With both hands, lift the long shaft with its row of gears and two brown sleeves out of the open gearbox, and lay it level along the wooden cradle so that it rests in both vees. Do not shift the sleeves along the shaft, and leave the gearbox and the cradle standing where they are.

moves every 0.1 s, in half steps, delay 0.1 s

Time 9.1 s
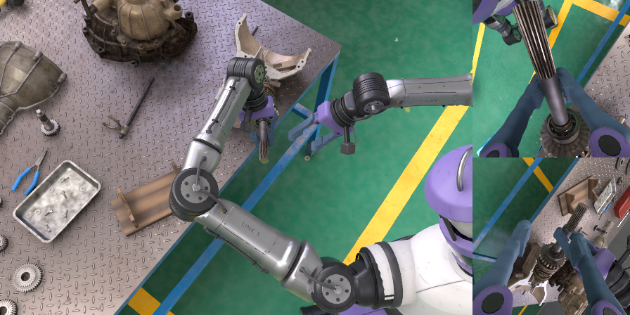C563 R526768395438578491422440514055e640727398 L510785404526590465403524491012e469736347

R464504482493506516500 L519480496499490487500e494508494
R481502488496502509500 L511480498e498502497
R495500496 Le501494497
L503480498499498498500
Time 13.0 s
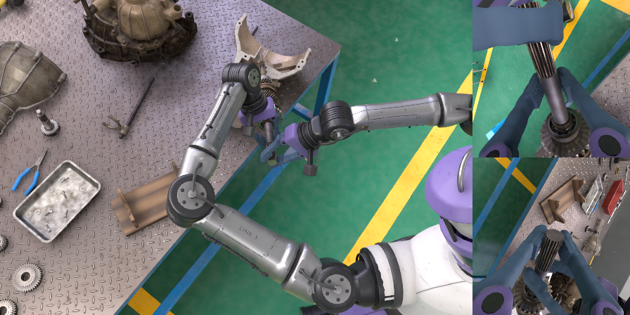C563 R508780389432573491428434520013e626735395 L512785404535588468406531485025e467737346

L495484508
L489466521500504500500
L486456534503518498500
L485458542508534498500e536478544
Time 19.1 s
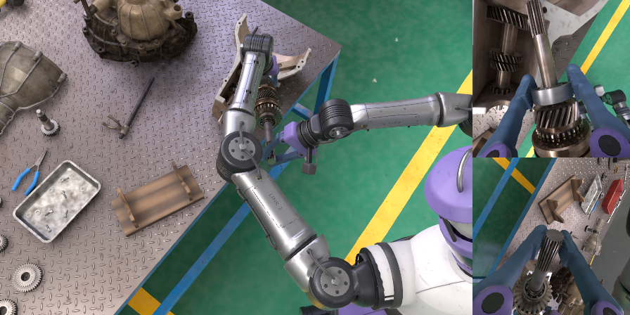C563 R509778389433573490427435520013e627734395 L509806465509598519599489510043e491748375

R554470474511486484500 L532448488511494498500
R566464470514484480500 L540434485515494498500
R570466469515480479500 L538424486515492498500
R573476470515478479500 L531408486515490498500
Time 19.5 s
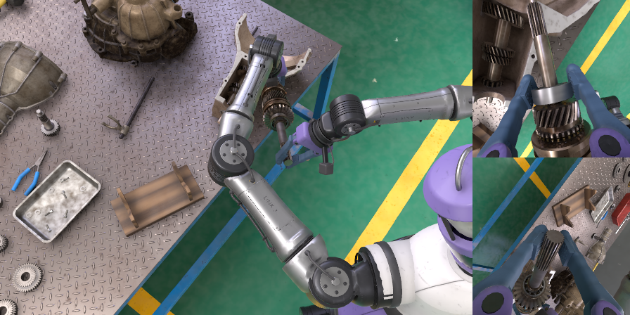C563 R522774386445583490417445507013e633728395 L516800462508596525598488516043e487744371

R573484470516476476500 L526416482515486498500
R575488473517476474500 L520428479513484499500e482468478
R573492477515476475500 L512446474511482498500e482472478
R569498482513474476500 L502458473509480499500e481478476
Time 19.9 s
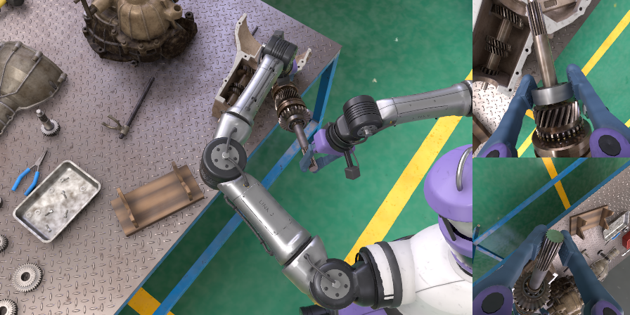C563 R535773381460591491410459488013e637723395 L520791459505594533596486525043e484740368

R563502485512472474500 L496468470507478500500e481484476
R560504487513472476500 L491474470506476499500e482486478
R558506491514472477500 L489480467506476499500e483488480
R557508494514472477500 L487484466504476500500e483490480
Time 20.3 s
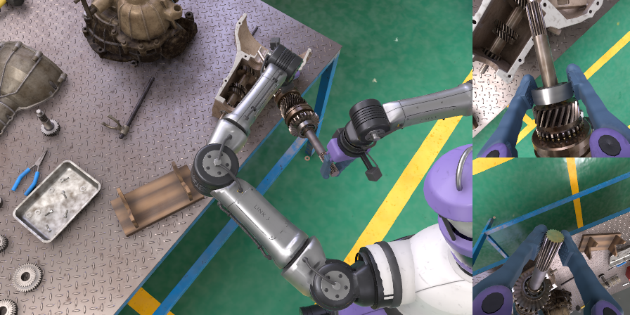C563 R549777379480598493410479462013e639720395 L518791452498592538589484544043e478737362

R555506497514474477500 L487484466503476501500e487490482
R553502498516474476500 L488482465503478501500e486492480
R551500499518474475500 L492482463503478498500e486492480
R549498501519474477500 L494482464503478498500e487492482
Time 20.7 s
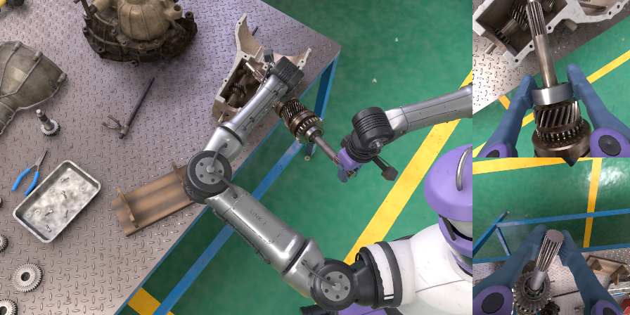C563 R558780380496600500417497445013e640719394 L515792447492592539580483557043e476737358

R548496502518476480500 L496482463503480498500e491490485
R547496504518476480500 L498484462502480499500e490492483
R546496507520476479500 L498486462501478497500e491496485
R542494507520476479500 L497490460500478496500e487500482
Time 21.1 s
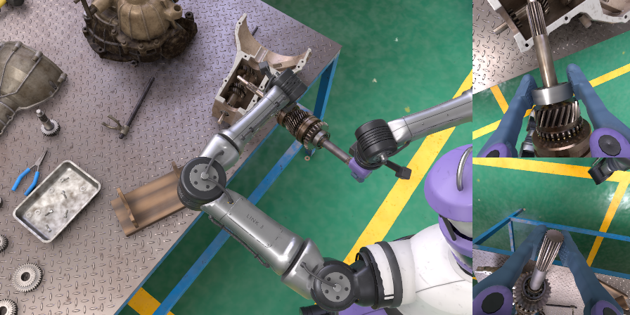C563 R568781381510598514431517430013e640715392 L513794440486591538569481570043e473737355

R538494509520476479500 L497494460500480496500e488502484
R535496512518474480500 L496498463500480496500e492498486
R534496514518474480500 L498502462497480495500e492500486
R531496516518474480500e493484485 L498504462499480494500e490504487
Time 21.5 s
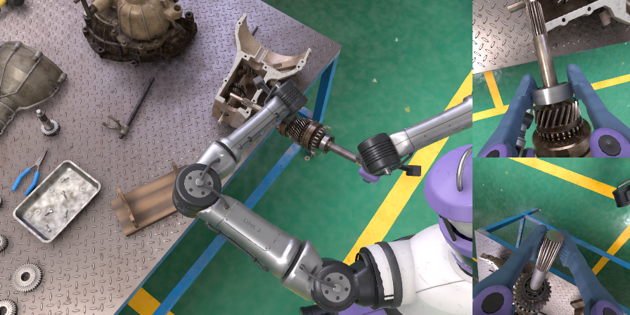C563 R576783385521593530451537421013e639712390 L512798432483592535555479581043e471738351

R526496517518474480500e492484486 L498508462498480492500e490506487
R524496516518474480500e493488488 L500512461496480493500e490506487
R523496519517474482500e496488489 L501512460495480491500e490508487
R520496521517474482500e496488489 L502514461497480490500e490510487
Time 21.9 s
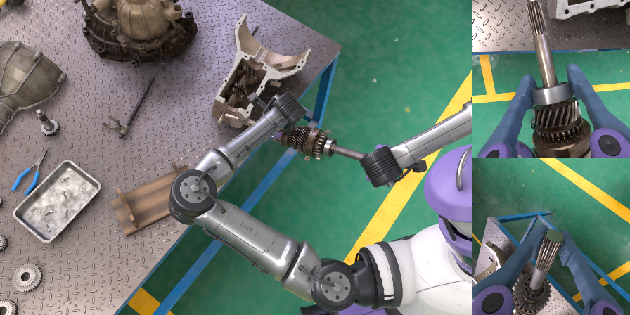C563 R582784390527584547475553419013e638710388 L511804425483594529540479589043e468740349

R516494523517474482500e493488488 L502514464497480490500e490510487
R513494525517472482500e493490488 L502518464496480489500e491510489
R508496528518472484500e493492488 L502518468496480489500e493510488
R506496529518472484500e491494489 L504520472497480488500e494512490
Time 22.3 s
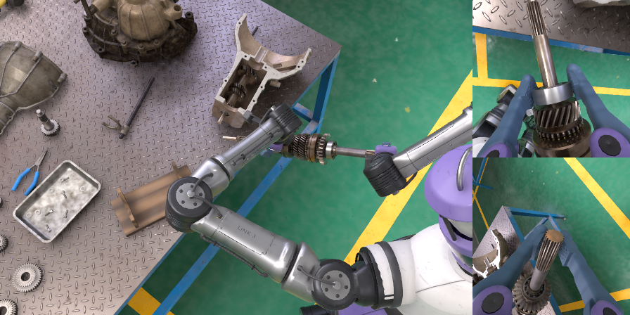C563 R584785398526572565504566425013e637707386 L511814417487597523520480596043e466744345

R502494534520474483500e489494490 L504518479500480488500e494514490
R497494537521474485500e488494488 L502518487500482488500e495514491
R493496542522474487500e488496488 L501516495502482487500e496512493
R490494546521474488500e489496490 L501514502504482488500e497512495
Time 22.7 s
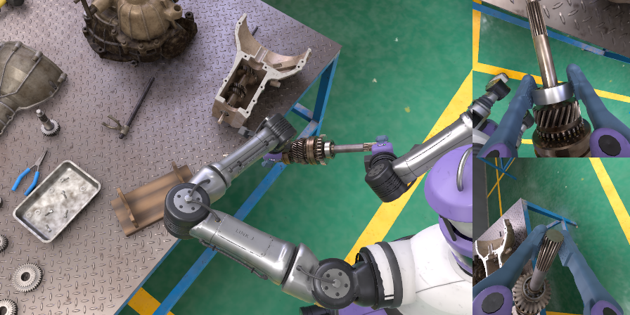C563 R583787407519558579528574439013e634707384 L511822415493598521503479598043e464748344

R490492546522474489500e490496492 L502510508507482489500e498512497
R490492541520476490500e490502495 L502508511507484489500e499510498
R492492533516482492500e492500495 L501504509506488491500e500508500
R494490525512488497500e494500494 L501498506506492494500e500504500
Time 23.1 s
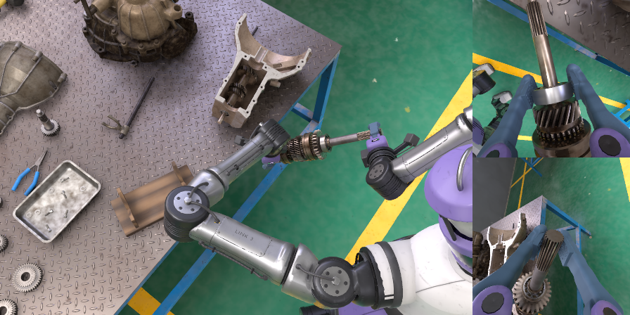C563 R580787417509546588542578455013e633707383 L511828417497597524491476597043e464751344

R499488510508494498500e498498497 L503490501504496495500
R502488499503498501500e501498497
Re501498497 L501488495500500500500
hold
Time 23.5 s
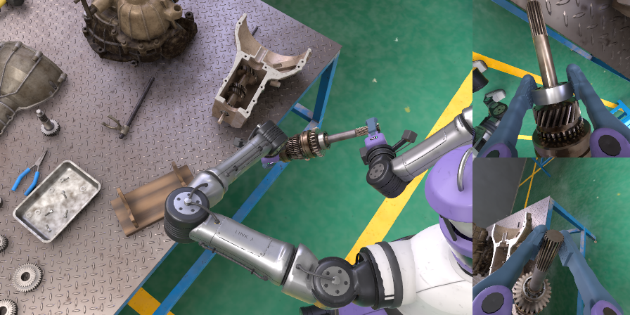C563 R580787420506542590546579460013e632707382 L511829418499597526487474596043e464752344

hold
L502498496500500500527
L502496496
L501494495
R501488497 L499494491
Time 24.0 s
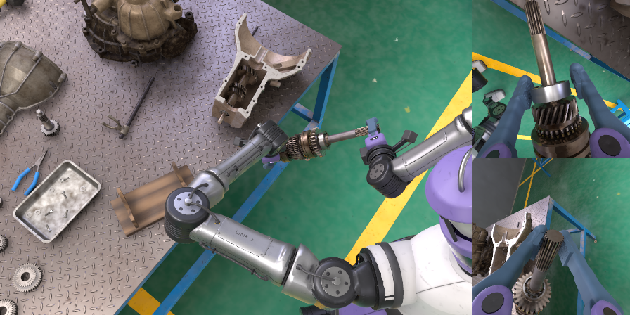C563 R580787419506542590545579460013e632707382 L511828419499596527487473596062e464752344

L493482488
L487460482
L487434478500502496500
L493412476501504490500e485476455
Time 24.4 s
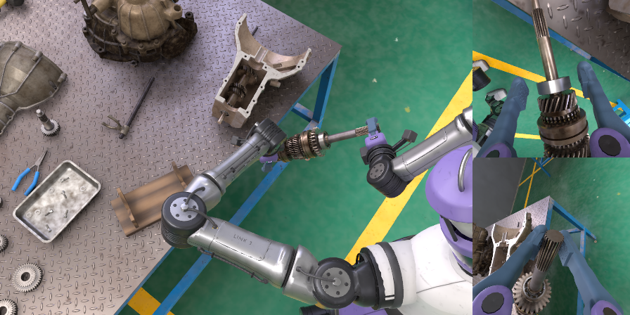C563 R580787420506542590546579460013e632707383 L508820416500597526488474596070e462750338

L511402475499506482500
L530402477498508473485
L551410483499510471500
L568420489497510469500
